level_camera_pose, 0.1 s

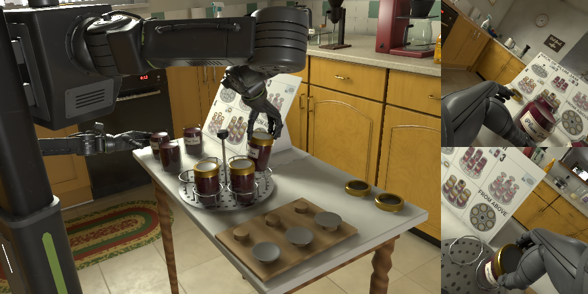R 83 379 967, -19 98 0, 82 15 56, 59, tips 14 6 105, 17 77 106, 3 78 105, -10 74 103, -23 73 92. L -283 476 1217, 95 17 -27, -27 0 -96, 81, tips 13 11 103, 18 -88 104, 3 -90 105, -11 -90 102, -24 -88 86. Base. Camera 532, -3 39 92, 100 7 0
R521595492481598500582515556059t500500500i500500500m500500500r500500500l500500500 L429619554595517473473500404081t500500500i500500500m500500500r500500500l500500500 B500500500

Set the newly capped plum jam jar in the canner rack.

R521596491482598499582516555044t501538491i500478499m502487498r501495500l500501499 Lt501501500m500499500r500501500l500499499
